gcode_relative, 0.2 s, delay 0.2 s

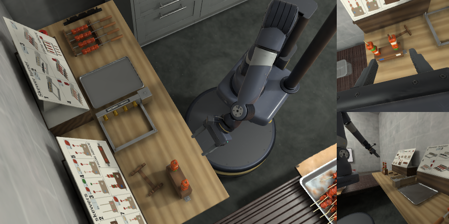R 474 18 277, 64 -28 -71, -41 -91 0, 70. Base. Camera 904 178 1621, -31 -23 -92, -62 78 2

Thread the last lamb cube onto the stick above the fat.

G4 P0
